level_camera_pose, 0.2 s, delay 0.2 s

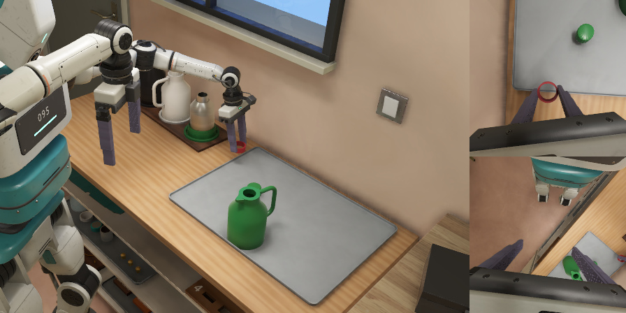R -224 673 985, 0 100 0, 25 0 97, 128. L 67 1031 1527, 15 98 -9, -54 1 -84, 51. Base. Camera 1107, 3 58 82, 100 -5 0
R444668496500600500525500597128 L517758632515598491446501416051 B500500500

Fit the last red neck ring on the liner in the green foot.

L506741645515598491446500416041
